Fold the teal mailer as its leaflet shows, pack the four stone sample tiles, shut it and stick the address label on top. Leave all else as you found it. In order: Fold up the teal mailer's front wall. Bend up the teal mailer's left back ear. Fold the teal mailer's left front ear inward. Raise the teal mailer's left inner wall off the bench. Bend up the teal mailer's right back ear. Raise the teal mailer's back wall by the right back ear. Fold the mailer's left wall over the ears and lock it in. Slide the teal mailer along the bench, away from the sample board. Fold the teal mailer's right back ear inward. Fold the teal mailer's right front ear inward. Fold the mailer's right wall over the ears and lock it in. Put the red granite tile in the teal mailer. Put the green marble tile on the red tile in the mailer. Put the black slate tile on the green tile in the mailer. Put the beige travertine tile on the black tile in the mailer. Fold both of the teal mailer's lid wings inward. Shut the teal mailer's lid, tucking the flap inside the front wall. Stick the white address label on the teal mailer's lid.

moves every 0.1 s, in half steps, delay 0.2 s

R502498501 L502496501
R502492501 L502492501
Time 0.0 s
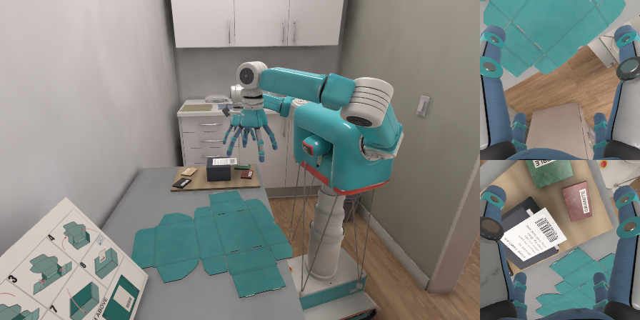C524 R499594534501600500529500404126t500427623i572500623m500572623r428500623e505551605 L509565431500600499472501596126t500573623i573500623m500427623r427500623e573525398

R502480501e497502497 L504480501e493502494
R502464501e497494497 L504464501e490496491
R502452501e497482495 L502452501e490486493
R504444501e500474494 L502444501e490478499
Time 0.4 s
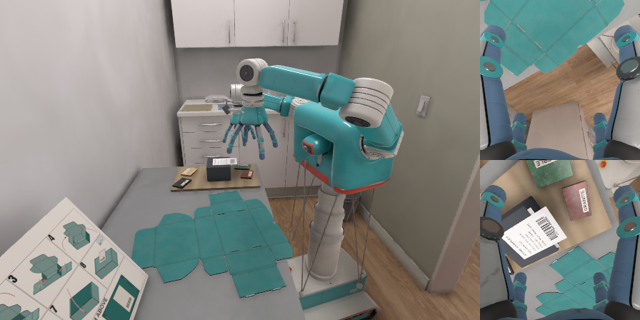C524 R499590534501600500530500404126t500427623i572500623m500572623r428500623e504551604 L509561431500600500472500596126t500573623i573500623m500427623r427500623e572525398

R502446501e499472496 L502446501e492474500
R502452501e501470496 L502452501e496472501
R502460501e501472498 L502460501e496472499
R502458501e501472498 L502458501e496472499
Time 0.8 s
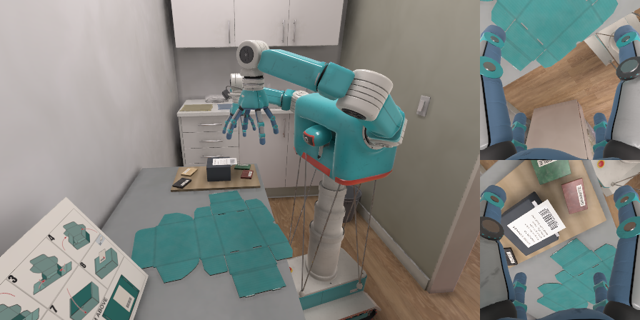C524 R500579534501600500529500404126t500427623i572500623m500572623r428500623e504544603 L509550431500600500472500596126t500573623i573500623m500427623r427500623e570519398

R502456501e501470498 L502456501e496470499
R502456501e501470496 L502456501e496472499
R502460501e499474496 L502460501e494474498
R502468501e501478498 L500470500e495478496
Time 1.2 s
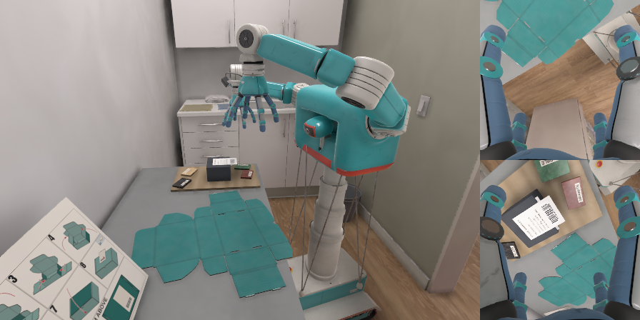C524 R500571534501600500530500404126t500427623i572500623m500572623r428500623e504538603 L509541431500600500472500596126t500573623i573500623m500427623r427500623e569513398

R500482500e499492498 L502482501e495492496
L502494501e494506498
R502498501 Le498506499
hold
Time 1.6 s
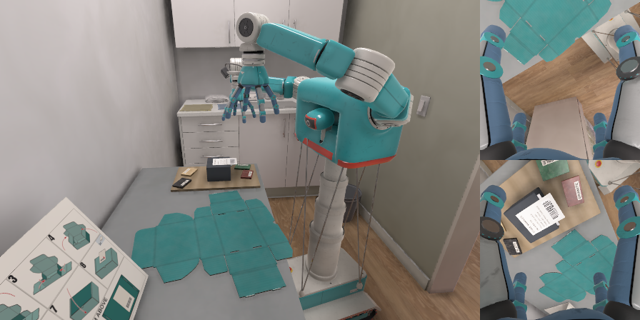C524 R500567534501600501530500404126t500427623i572500623m500572623r428500623e504535602 L509538431500600500472500596126t500573623i573500623m500427623r427500623e568511397

hold
hold
B499500503
B498500509
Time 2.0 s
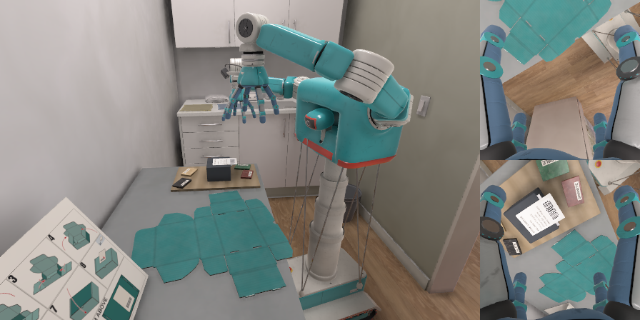C524 R500567534501600500530500404126t500427623i572500623m500572623r428500623e504535602 L509537431500600500472500596126t500573623i573500623m500427623r427500623e568511397

B496500519
B494500528
R504496499 L506496500 B492501536
B490502543
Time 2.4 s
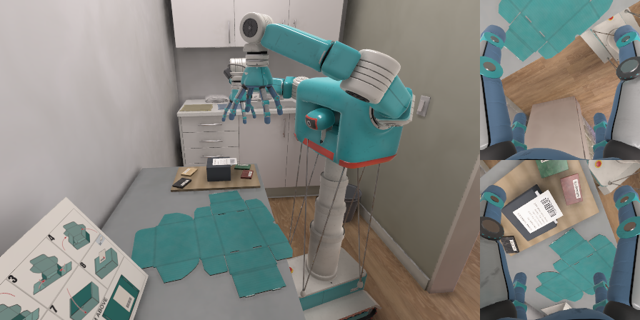C524 R500567530501600500534500406126t500427623i572500623m500572623r428500623e502535598 L514537427500600500467500594126t500573623i573500623m500427623r427500623e575511396

L503498499 B489503552
B488505561
R501498498 B486506569
L500498500 B484508578
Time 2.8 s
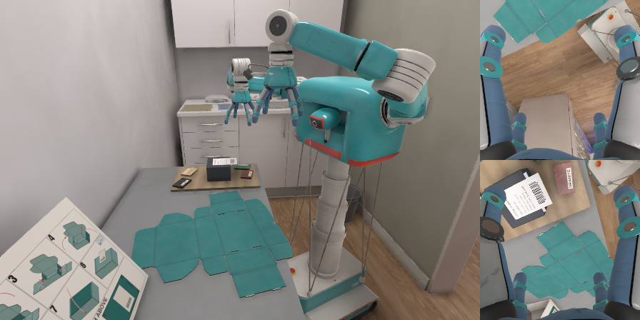C524 R503567519501600501545500411126t500427623i572500623m500572623r428500623e496535587 L531537419500600500456500590126t500573623i573500623m500427623r427500623e594511396

B484509590
R503496499 L503496499500498500500 B484511599
L502498497 B484512606
B484514609
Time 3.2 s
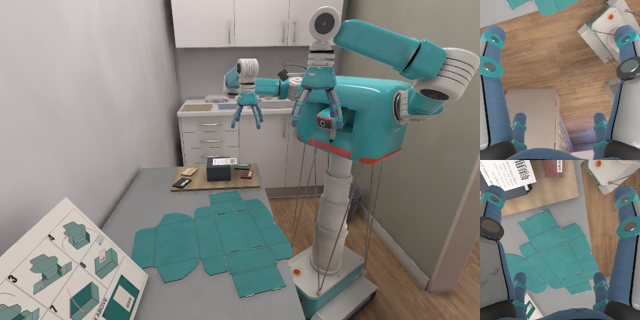C524 R511567504501600501561500421126t500427623i572500623m500572623r428500623e491535570 L555537411500600500440500580126t500573623i573500623m500427623r427500623e622511400

R500498500 B483516610
B483518609
B483521608
B484523606
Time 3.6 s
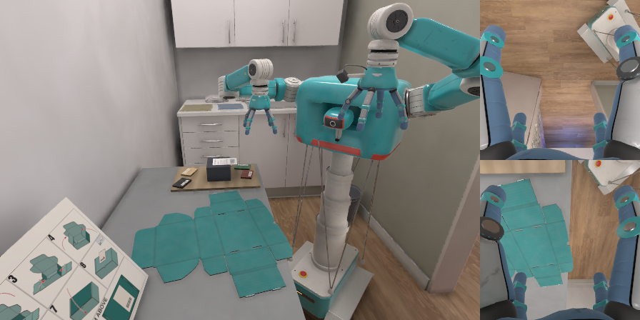C524 R522567485500600501578500437126t500427623i572500623m500572623r428500623e488535544 L588537405500600500422500563126t500573623i573500623m500427623r427500623e656511411

R500498500 B484525605
B485527602
B485530597
B486532591
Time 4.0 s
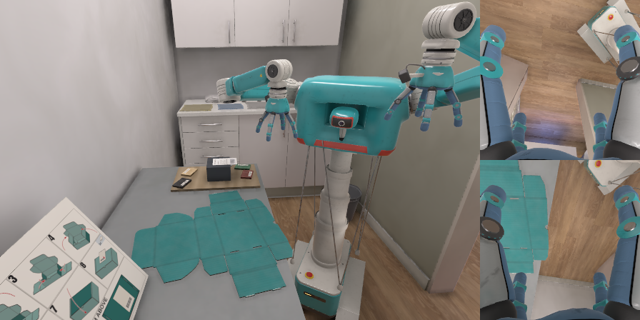C524 R537567470500600501590500457126t500427623i572500623m500572623r428500623e490535519 L619537407500600500410500544126t500573623i573500623m500427623r427500623e683511427

B486534585
B487537578
B489539571
B491540561
